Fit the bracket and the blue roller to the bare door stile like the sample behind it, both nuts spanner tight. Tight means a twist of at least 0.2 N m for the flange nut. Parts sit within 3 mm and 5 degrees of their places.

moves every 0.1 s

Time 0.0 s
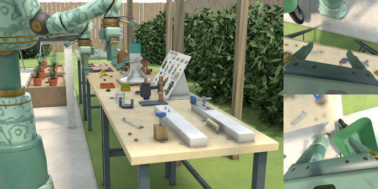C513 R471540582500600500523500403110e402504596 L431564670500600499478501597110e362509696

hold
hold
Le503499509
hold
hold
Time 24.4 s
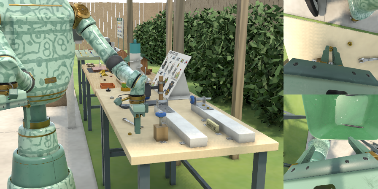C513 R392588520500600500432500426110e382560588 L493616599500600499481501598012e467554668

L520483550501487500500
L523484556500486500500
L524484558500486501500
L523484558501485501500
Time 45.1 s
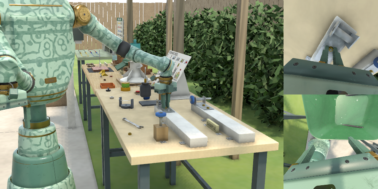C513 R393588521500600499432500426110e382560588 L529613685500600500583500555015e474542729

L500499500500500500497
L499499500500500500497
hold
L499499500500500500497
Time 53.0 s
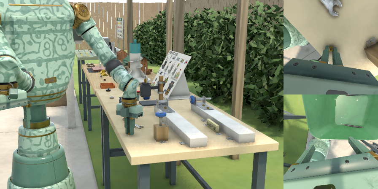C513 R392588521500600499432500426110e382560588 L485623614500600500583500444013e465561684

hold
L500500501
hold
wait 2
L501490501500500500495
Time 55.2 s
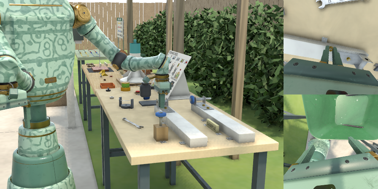C513 R392588521500600499432500426110e382560588 L524605661500600500468500595012e470555711

L525492531500452499500
L520495525500460499500
L514497518500471499500
L508501511500484500500
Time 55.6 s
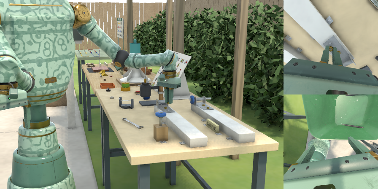C513 R393588521500600499432500426110e382560588 L532603672500600500421500561012e472552713

L504504505
L501505501
L500503500
L500502500
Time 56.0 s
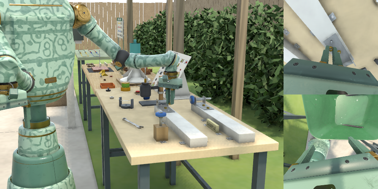C513 R393588521500600499432500426110e382560588 L534605674500600500418500557012e472552713

hold
hold
hold
hold
L496505496
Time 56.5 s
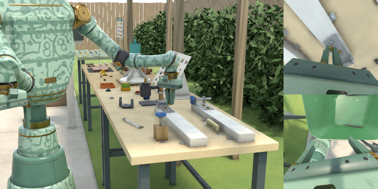C513 R393588521500600499432500426110e382560588 L534605673500600500418500557012e472552713

L493510492
L494512493
L498510497500498499500
L499507499500490499500
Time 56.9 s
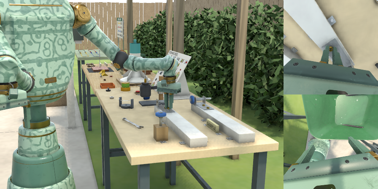C513 R392588521500600499432500426110e382560588 L532610671500600500417500556012e471554711

L499504500500482499500
L499503500500478500500
L499504500500477500500e496505493
L500503499499479500500e496505493
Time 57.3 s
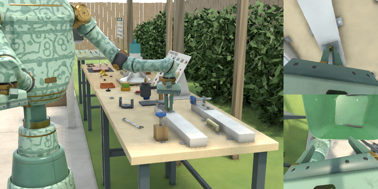C513 R393588521500600499432500426110e382560588 L532612671500600501403500526012e470555709

L499502499499482500500
L499501499500490500500
L499501500500496500500
hold
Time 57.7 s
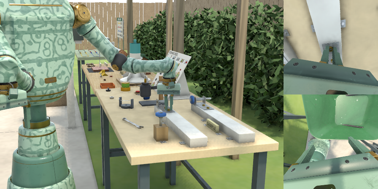C513 R392588521500600499432500426110e382560588 L532612671501600500401501514012e469556708

hold
L499501500500522501507
L499500500500546501500
L499500500500557501500
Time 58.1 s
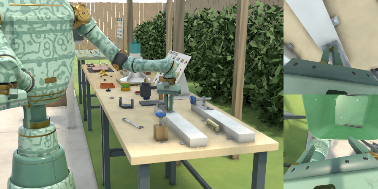C513 R392588521500600499432500426110e382560588 L532612671501600500416500554013e470555710

L499500500500558501500
L499500500501558501500
L499500500501557501500
L499500500500557501500
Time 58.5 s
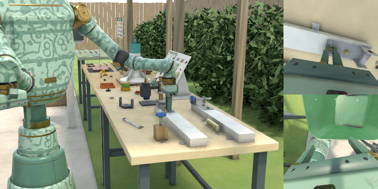C513 R393588521500600499433500426110e382560588 L532612671500600500485500599013e472552713

L499500500500558501500
L499500500501558501500
L499500500501557501500
L499500500500557501500
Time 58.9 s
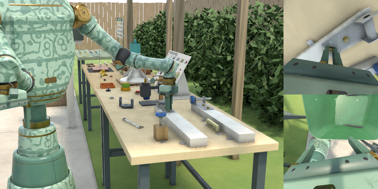C513 R393588521500600499433500426110e382560588 L532612671500600500565500576013e474550715

L499500500500558501500e501498502
L499500500500557501500
L499500500501557501500
L499500500501557500500
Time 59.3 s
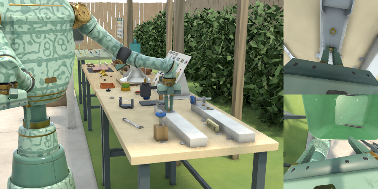C513 R393588521500600499432500426110e382560588 L532612671500600500600500501013e475548716

L499500499500558501500
L499500499500558501500
L499500499500557501500
L498500500501557501500
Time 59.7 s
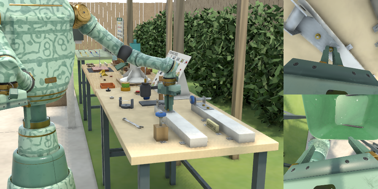C513 R393588521500600499432500426110e382560588 L532612671500600500574500433013e476546717

L498500500501557501500e500500500
L498500500500558501500
L498500500500558501500
L498500500500558501500
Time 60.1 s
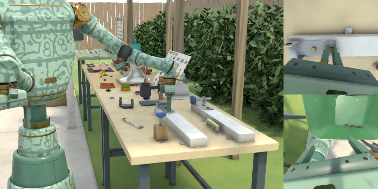C513 R393588521500600499432500426110e382560588 L532612671500600500488500401013e477545717

L498500500501557501500
L498500500501557501500
L498500500501554501500
L498500500500534501500
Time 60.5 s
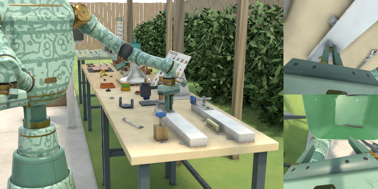C513 R393588521500600499432500426110e382560588 L532612671501600500421501439013e478544718

L498500500500512501510
hold
hold
L500499501500500500500
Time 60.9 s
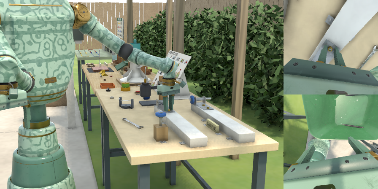C513 R392588521500600499432500426110e382560588 L531612671500600500419500442023e478544718

L500500501500496500500
L500500501500476500500
L500499500500454499500e498504498
L500499500500443499500
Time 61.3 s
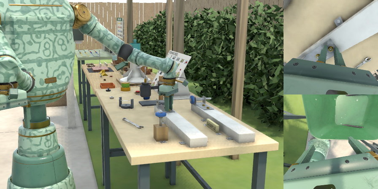C513 R392588521500600499433500426110e382560588 L532612671500600500452500412023e477545718

L500500500499441499500
L500499500499441499500
L499499500500441500500
L499500500500441500500
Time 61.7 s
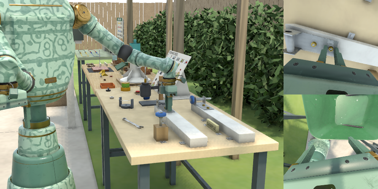C513 R393588521500600499432500426110e382560588 L532612671500600500537500407023e477546717

L500500500500441499500e497505497
L500499501500441499500
L499499501500441499500
L499500500499442499500
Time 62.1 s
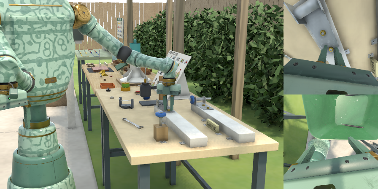C513 R393588521500600499432500426110e382560588 L532612671500600500595500468023e476547717

L500500499499442500500
L500499500499441500500e497505496
L500499500500441499500
L499500500500441499500
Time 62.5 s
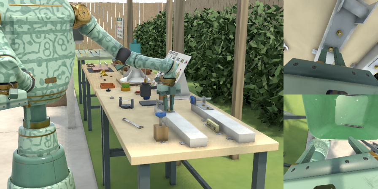C513 R393588521500600499432500426110e382560588 L532612671500600500591500542023e474549716

L499500500500441500500
L500500500499441500500
L500499500499441499500
L499499500500441499500e495507495
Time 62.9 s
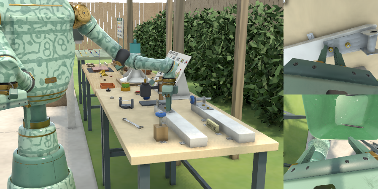C513 R393588521500600499432500426110e382560588 L532612671500600500525500597023e473551715

L500499500500441500500
L500500500500441500500
L500499500500442499500
L499500500500442499500
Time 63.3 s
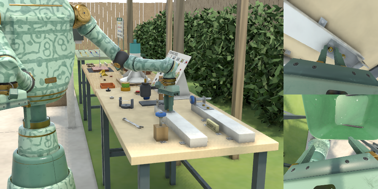C513 R393588521500600499432500426110e382560588 L532612671500600500434500575023e471553712

L500499500499445499488
L500500500499465499500
L499500500500487500500
L499500501500498500497
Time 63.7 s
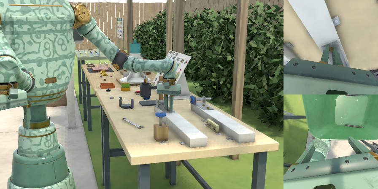C513 R393588521500600499432500426110e382560588 L532612671500600500409500541013e470555710

hold
hold
L499500501501525500500
L499500501501549500500
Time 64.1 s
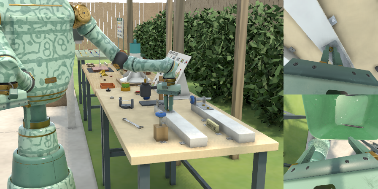C513 R393588521500600499432500426110e382560588 L532612671501600500421501561013e470555711

L499500501501559501500
L499500501501559501500
L499500500501559501500
L499500500501559501500e503496502
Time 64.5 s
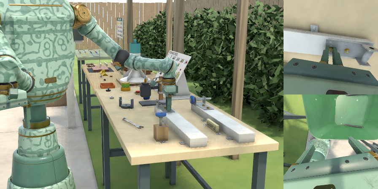C513 R393588521500600499432500426110e382560588 L532612671501600500496500600013e472552714

L499500500501559501500
L499500500501559501500
L499500500501559501500
L499500500500559501500
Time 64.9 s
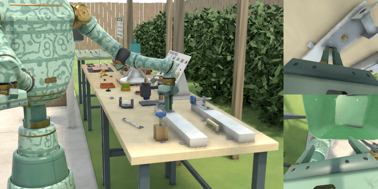C513 R393588521500600499433500426110e382560588 L532612671501600500567500575013e474550715

L499500500500559501500
L499500500501559501500
L499500499501559501500e502499499
L499500499501559501500
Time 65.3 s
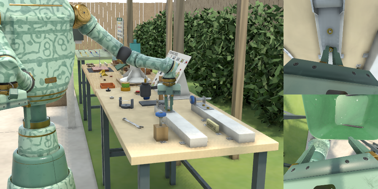C513 R393588521500600499433500426110e382560588 L532612671500600500599500486013e475548716

L499500499500559501500
L498500499500559501500
L498500499500559501500
L498500499501559501500
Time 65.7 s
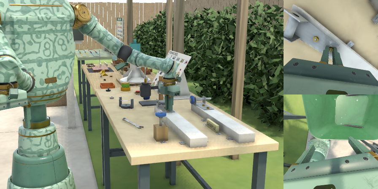C513 R393588521500600499432500426110e382560588 L532612671500600500553500415013e476546717

L498500499501559501500
L498500500500559501500
L498500500500559501500
L498500500500559501500e500500500
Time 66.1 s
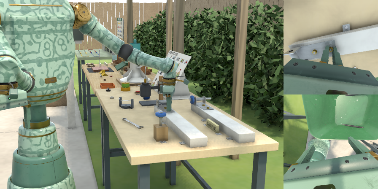C513 R393588521500600499432500426110e382560588 L532612671501600500469500405013e477545718

L498500500501559501500
L498500500501555501500
L498500500500535501500
L498500500500513501509
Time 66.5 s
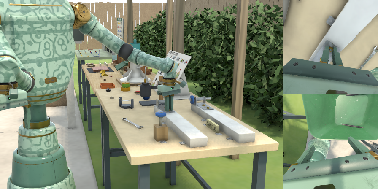C513 R393588521500600499432500426110e382560588 L532612671501600500418500442014e478544718

hold
hold
hold
L500499500500495500500
L500499501500475500500
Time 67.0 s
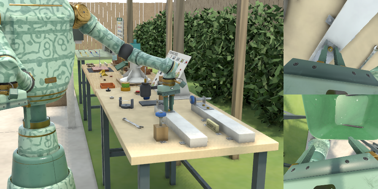C513 R393588521500600499432500426110e382560588 L532612671500600500420500440022e478544718

L500500501500454499500
L500500500500443499500
L499500500499441499500
L500499500499441499500e497505498
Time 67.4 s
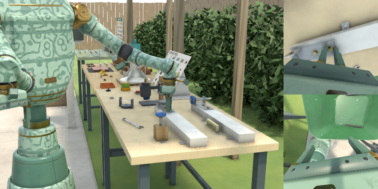C513 R393588521500600499432500426110e382560588 L532613671500600500483500401022e477545718

L500499500500442499500
L499500500500442500500
L499500501500441500500
L499500501500441499500
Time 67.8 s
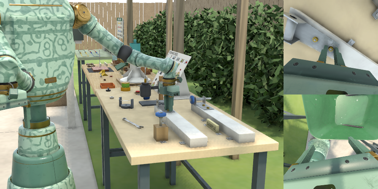C513 R393588521500600499432500426110e382560588 L532612671500600500564500423022e476546717

L500500500500441499500
L500499500499441499500
L500499500499441499500e496506497
L499499500500441500500
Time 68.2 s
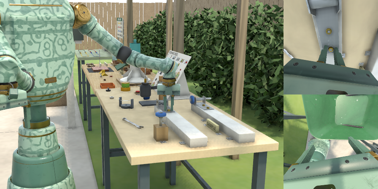C513 R393588521500600499432500426110e382560588 L532612671500600500600500500022e475548716

L499500500500441500500
L500500500500441499500
L500500500499441499500
L500499500499441499500
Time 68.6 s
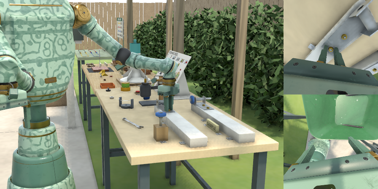C513 R393588521500600499432500426110e382560588 L532613671500600500572500570022e474550715

L499499500500442500500
L499499500500442500500
L500499500499441499500e495507494
L500500500500441499500
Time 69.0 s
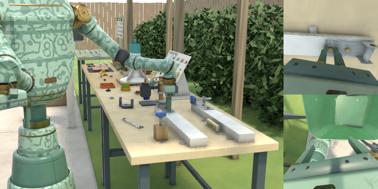C513 R393588521500600499432500426110e382560588 L532612671500600500483500598022e472552713

L500500500500441499500
L500500499500441499500
L500499500499445499489
L500499500499465499500
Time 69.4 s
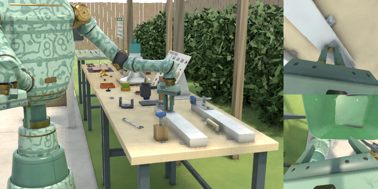C513 R393588521500600499432500426110e382560588 L532613671500600500414500552019e470555710

L500499500500487500500
L499500500500498500497
hold
hold
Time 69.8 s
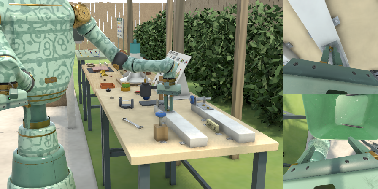C513 R393588521500600499432500426110e382560588 L532612671501600500409501541013e470555710

L499500500500525500500
L499500500501549501500
L499500501501558501500
L499500501501559501500
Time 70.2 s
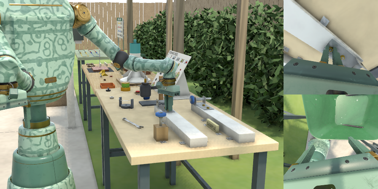C513 R393588521500600499432500426110e382560588 L532612671501600500445500584013e471553712

L499500500500559501500
L499500500500559501500
L499500500501559501500
L499500500501559501500
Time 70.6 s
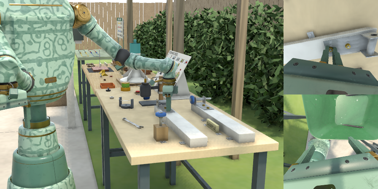C513 R393588521500600499433500426110e382560588 L532613671500600500529500596013e473550715

L499500500501559501500e502498502
L499500500500559501500
L499500500500559501500
L499500500500559501500
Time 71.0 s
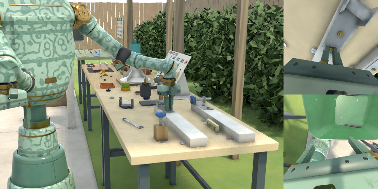C513 R393588521500600499433500426110e382560588 L532613671500600500587500549013e475549716

L499500500501559501500
L499500500501558500500
L499500499500558501500
L499500499500559501500
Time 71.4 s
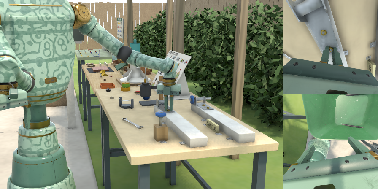C513 R393588521500600499432500426110e382560588 L532613671500600500589500455013e476547717

L498500499500559501500
L498500500501559501500e500500500
L498500500501559501500
L498500500500559501500
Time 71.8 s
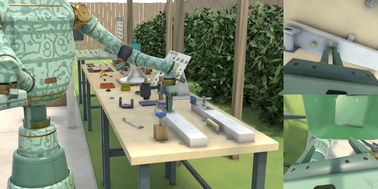C513 R393588521500600499432500426110e382560588 L532613671500600500523500403013e477546717

L498500500500559501500
L498500500501559501500
L498500500501559501500
L498500500500555501500
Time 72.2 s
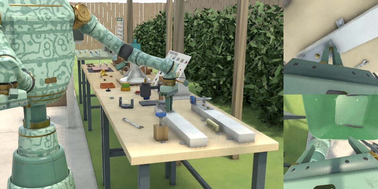C513 R393588521500600499432500426110e382560588 L532613671500600501440501420013e478544718

L498500500500535501500
L498500500500513501509
hold
hold
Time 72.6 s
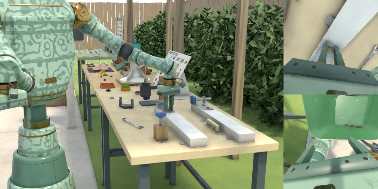C513 R393588521500600499432500426110e382560588 L532613671500600500418500443022e478544718

hold
L500499501500496500500
L500499501500478499500
L500499501500458499500
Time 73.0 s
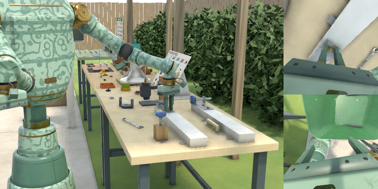C513 R393588521500600499432500426110e382560588 L532613671500600500427500432022e478544718

L500500500500449500500e497505497
L500500500500448500500
L500500500500447499500
L500499500500447499500
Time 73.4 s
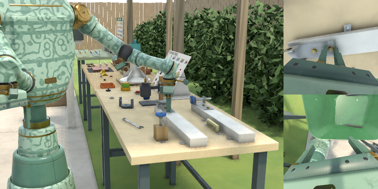C513 R393588521500600499432500426110e382560588 L532613671500600500495500400022e477545717

L499499500499447499500
L500499500500447499500
L500500501500447500500
L500500500499447500500e497504497
